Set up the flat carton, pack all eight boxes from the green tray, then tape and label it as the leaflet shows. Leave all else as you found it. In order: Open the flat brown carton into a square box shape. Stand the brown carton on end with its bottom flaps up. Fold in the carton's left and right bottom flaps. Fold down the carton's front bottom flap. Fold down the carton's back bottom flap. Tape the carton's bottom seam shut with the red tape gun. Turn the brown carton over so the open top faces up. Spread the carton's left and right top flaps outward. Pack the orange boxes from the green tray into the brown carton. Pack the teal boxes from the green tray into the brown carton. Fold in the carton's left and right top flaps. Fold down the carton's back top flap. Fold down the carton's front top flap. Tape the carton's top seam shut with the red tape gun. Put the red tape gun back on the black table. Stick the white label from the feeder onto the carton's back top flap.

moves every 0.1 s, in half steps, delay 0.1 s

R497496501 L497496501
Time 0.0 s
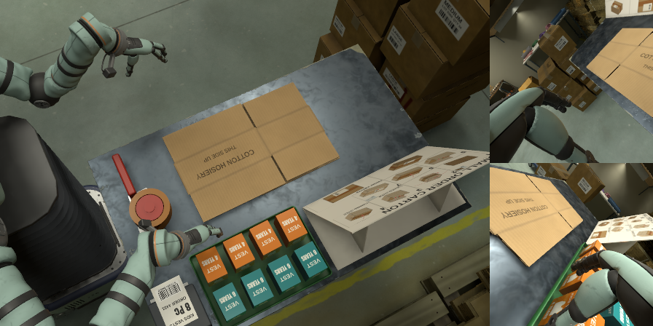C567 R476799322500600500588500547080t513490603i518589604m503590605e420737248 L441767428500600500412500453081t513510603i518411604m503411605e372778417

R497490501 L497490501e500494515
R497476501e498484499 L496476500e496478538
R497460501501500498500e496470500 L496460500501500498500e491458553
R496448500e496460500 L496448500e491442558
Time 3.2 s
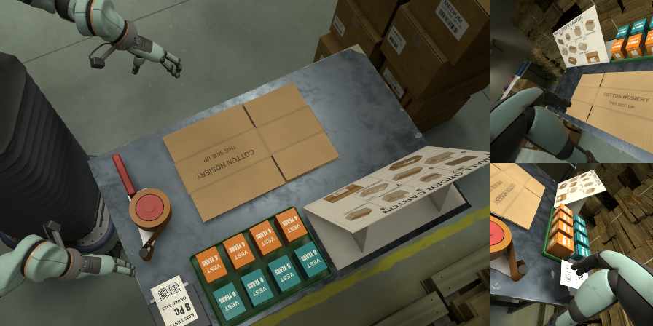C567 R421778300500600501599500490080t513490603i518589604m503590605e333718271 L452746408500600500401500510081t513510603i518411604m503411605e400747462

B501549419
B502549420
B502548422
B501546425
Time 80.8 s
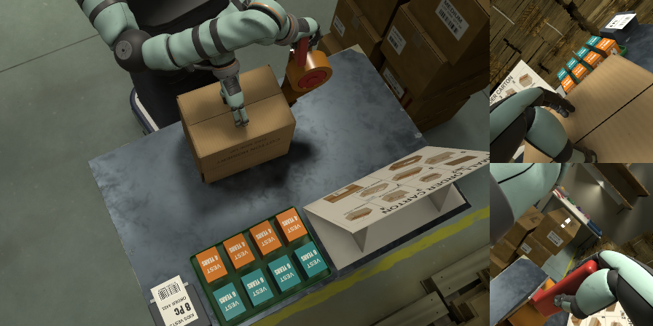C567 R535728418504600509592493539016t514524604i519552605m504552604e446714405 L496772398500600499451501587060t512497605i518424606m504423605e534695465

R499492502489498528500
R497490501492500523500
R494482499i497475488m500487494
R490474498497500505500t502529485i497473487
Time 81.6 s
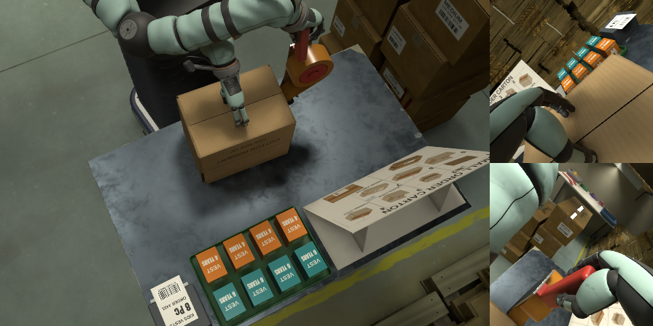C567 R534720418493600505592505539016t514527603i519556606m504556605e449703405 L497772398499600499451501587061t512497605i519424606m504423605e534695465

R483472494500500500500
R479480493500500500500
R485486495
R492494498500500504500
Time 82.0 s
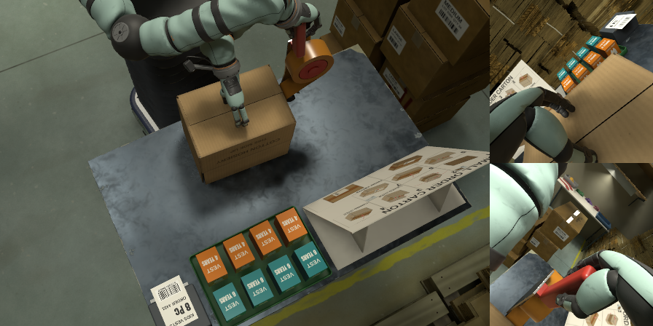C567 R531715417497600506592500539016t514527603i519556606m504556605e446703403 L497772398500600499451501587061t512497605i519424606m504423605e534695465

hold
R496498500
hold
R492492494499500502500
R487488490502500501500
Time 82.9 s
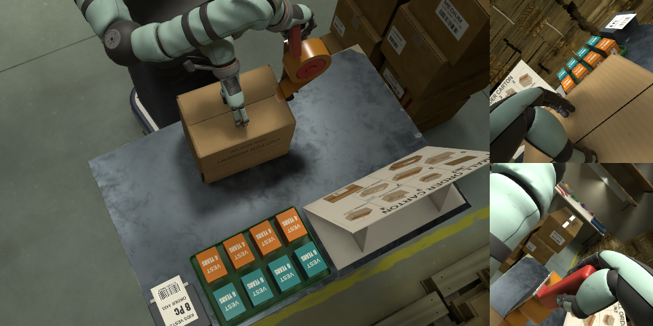C567 R528714414504599510592492539016t513526604i519555605m504555604e440707400 L496772398500600499451501587061t512497605i518424606m504423605e534695465

R472494489503500493500
R474496490503500493500
R476498491503500493500
R476498491503500493500
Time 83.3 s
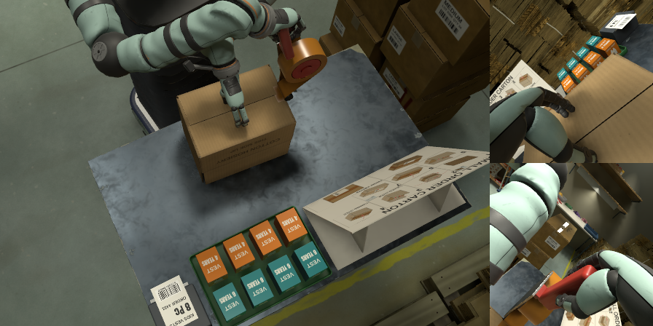C567 R522713412512598514591483538016t513526604i519555605m504555604e434712398 L496772398500600499451501587061t512497605i518424606m504423605e534695465

R474498490503500493500
R474500490503500495500
R476500491502500496500
R477502492502498496500
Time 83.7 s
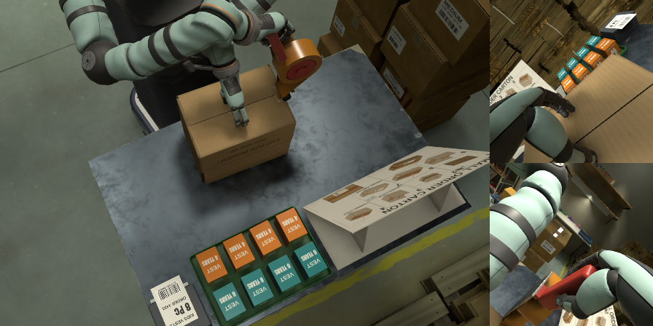C567 R517713410519597516590477537016t513526604i519554605m504555604e428717396 L496772398500600499451501587061t512497605i518424606m504423605e534695465

R479502493
R484500492501500498500
R491500496
hold
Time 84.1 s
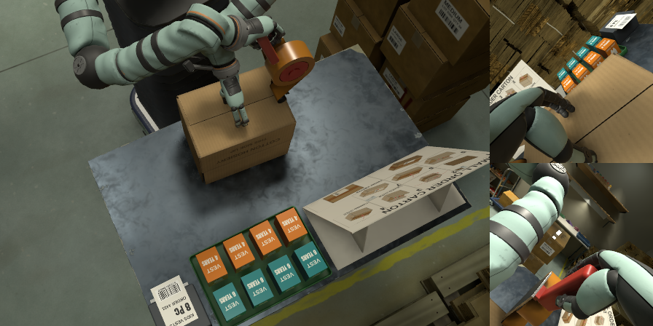C567 R513713408521596517589474538016t513526604i519554605m504555604e425719396 L496772398500600499451501587061t512497605i518424606m504423605e534695465

hold
R498500499 L493488519
R493500497500500500500 L484468539
R489500499 L472468571t501502500i500499500
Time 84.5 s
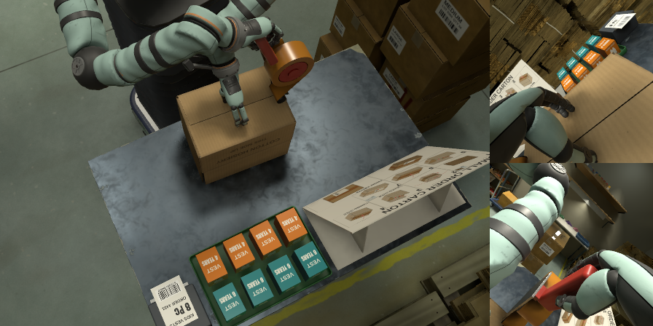C567 R512714408522596518589473537016t513526604i519554605m504555604e424719396 L496771400500600500451500587061t512497605i518423606m504423605e534694465

R487500500500500500500 L458484602
R487500500501500498500 L459500600t500501500
R485500500501500498500 L469514578e489494495
R475502493502500496500 L483526543e490510493
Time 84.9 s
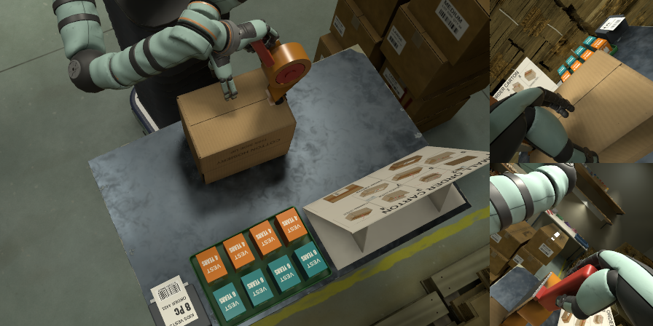C567 R510714407523595519588471537016t513526604i519554605m504555604e422721396 L488768417500600499451501587063t513499605i518423606m504423605e536687466

R463504485503500495500t504530485 L493532515e490518493
R450506479503500493500e459528503 L499520502e497516497
R442506478503500493500 Lm500499501
R440510477504498491500 L500510504
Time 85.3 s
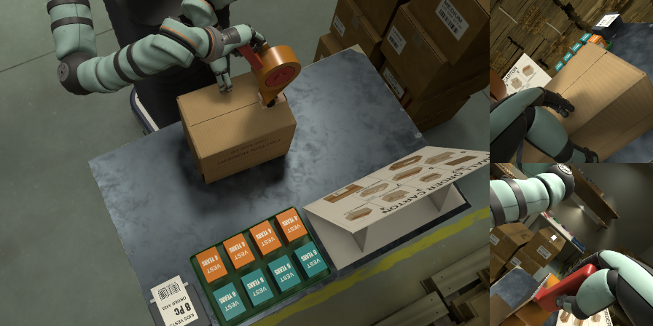C567 R501715403529593521586465536016t513525604i519554605m504554604e411727396 L486772422500600498451502587064t513499605i518422605m504423604e534689465

R441508475504498491500 Li500501500
R441508475503500493500
R440508477503500495500 Lm500500502
R440508477504498495500
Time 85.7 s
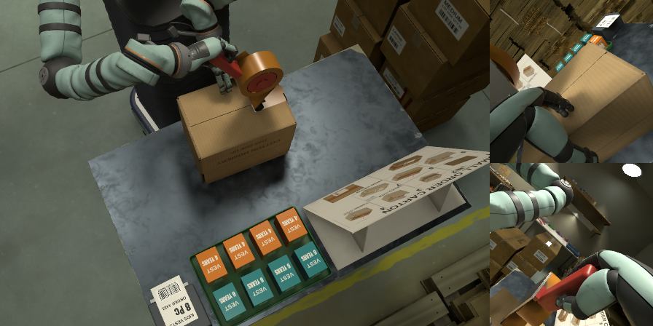C567 R487716398537590524583457535016t513525604i519554605m504554604e399732398 L486772422501600498451502587064t513499605i518422605m504423604e534689465

R442506478504498495500
R442506478502500496500
R443508476501500498500
R443508476502500496500
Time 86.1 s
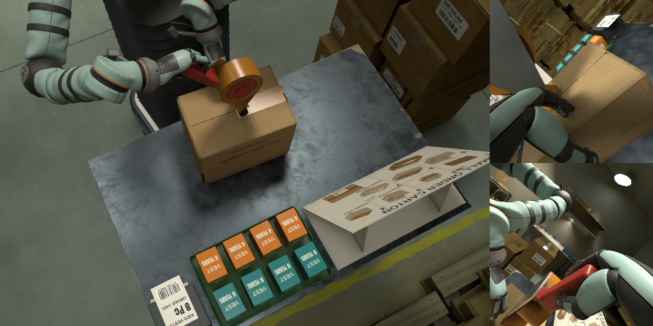C567 R476718393541587526581452534016t513525604i519554605m504554604e390735400 L486772422501600498451502587064t513499605i518422605m504423604e533689465

R442506478502500496500t505531486e462508516
R442506478501500498500 Lm500499503
R444506479501498498500
R442506478501498498500
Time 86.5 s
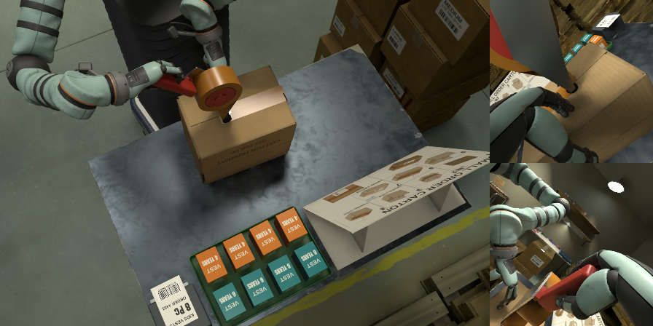C567 R462719387545585527578447533016t513525604i519554605m504554604e381736403 L486772422501600498451502587063t513499605i518422605m504423605e534689465

R443508476503500499500 Lm500498502
R446508478503500499500
R450506479501500498500
R456506482501500498500
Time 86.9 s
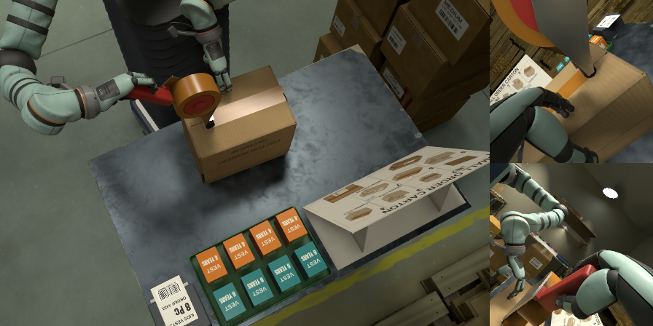C567 R449721382549582529576443532016t513525604i519554605m504554604e373736407 L486772422501600498451503587063t513499605i518423605m503423605e533689465

R461506484501500498500
R466506487
R472506489500500500500e489500506 Lm500497501
R485504495e495502502
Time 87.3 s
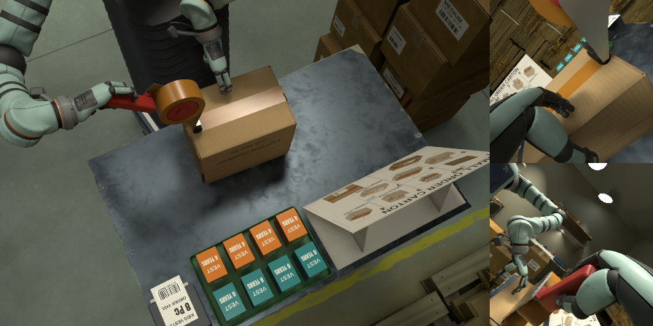C567 R440722378553580530573440532016t513525604i519554605m504554604e367735409 L486772422501600498451503587063t513499605i518423605m503423605e534689465

hold
R502498501
hold
L502508501
L508492488505502504500m499498502
